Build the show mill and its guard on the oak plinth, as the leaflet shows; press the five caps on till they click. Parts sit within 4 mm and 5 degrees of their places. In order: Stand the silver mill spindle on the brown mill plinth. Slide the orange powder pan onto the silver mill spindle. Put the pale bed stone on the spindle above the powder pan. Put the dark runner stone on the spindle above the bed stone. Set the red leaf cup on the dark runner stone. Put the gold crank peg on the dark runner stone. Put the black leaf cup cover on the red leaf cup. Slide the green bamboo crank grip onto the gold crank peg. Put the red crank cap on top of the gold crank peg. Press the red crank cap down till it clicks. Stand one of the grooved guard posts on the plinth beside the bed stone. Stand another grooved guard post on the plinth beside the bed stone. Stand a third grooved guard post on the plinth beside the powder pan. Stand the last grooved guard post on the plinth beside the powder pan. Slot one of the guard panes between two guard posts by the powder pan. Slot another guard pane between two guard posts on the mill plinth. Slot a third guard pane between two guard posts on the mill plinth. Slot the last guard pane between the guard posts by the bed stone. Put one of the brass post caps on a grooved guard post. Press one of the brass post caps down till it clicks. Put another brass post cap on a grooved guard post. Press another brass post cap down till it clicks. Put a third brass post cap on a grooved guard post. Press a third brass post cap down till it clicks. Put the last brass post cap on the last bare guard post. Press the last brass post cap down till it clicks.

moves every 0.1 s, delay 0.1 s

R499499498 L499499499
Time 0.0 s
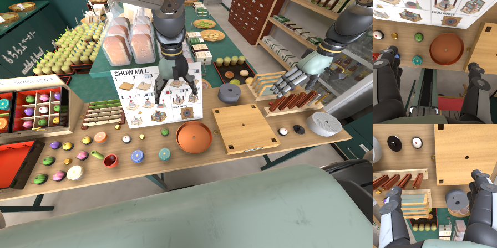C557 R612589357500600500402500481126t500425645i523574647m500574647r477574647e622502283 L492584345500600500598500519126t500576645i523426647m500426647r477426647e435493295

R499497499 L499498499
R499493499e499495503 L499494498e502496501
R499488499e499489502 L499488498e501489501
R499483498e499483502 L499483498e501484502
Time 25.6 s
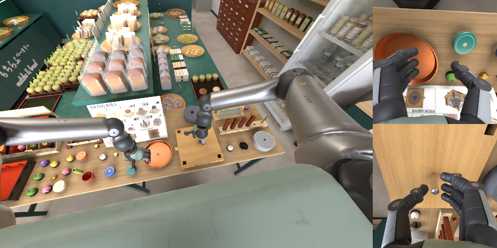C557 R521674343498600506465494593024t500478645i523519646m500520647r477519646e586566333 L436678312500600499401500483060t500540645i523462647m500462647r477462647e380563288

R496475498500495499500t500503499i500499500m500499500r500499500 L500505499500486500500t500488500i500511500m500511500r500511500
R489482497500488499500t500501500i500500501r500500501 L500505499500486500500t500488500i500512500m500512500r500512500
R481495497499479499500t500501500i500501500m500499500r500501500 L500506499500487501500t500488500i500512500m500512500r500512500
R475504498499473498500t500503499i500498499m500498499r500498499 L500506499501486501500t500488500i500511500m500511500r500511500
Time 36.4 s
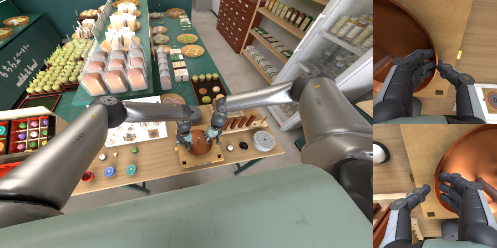C557 R542684348500600501402501482016t500482645i523518647m500516647r477516646e596566329 L498687340500600500402500481000t500509644i523491646m500493646r477489646e442575313

R499459499
R499465499e506479499
R499476499
R499488499
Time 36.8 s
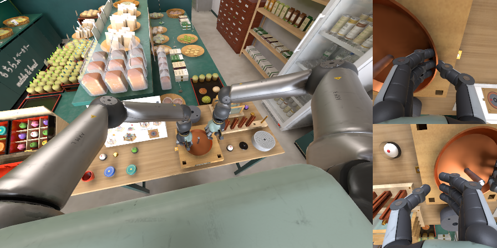C557 R542669348500600501402500482016t500482645i523516647m500516647r477516646e600557328 L498687340500600500402500481000t500509644i523491646m500493646r477489646e442576313

hold
R500499499
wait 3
R498499498
R497499498
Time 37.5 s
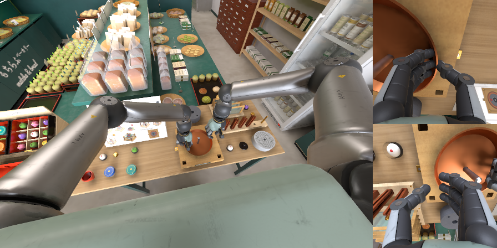C557 R543667348500600500402501482016t500482645i523516647m500516647r477516646e601555328 L498687340500600500402500481000t500509644i523491646m500493646r477489646e442576313

R497499499
hold
hold
hold
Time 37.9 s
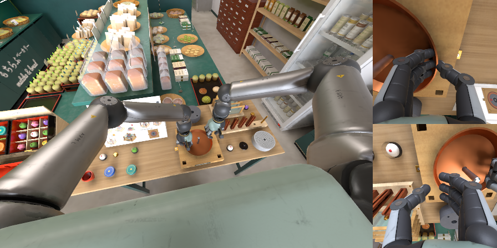C557 R542667348501600500402501482016t500482645i523516647m500516647r477516646e600555328 L498687340500600500402500481000t500509644i523491646m500493646r477489646e442576313

Rt500495501i500504501m500505501r500505501
Rt500474504i500526504m500526504r500526504
Rt500441498i500553500m500553500r500558499
Rt500426484i500575485m500572487r500567490
Rt500436478i500562480m500558482r500563479
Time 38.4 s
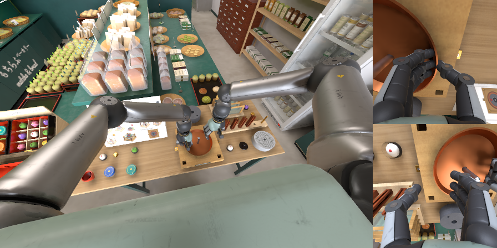C557 R542667348501600500402501482079t500452649i523549651m500548651r477550651e600555328 L498687340500600500402500481000t500509644i523491646m500493646r477489646e442576313

Rt500458478i500541479m500542479r500540479
Rt500478484
Rt500489491
hold
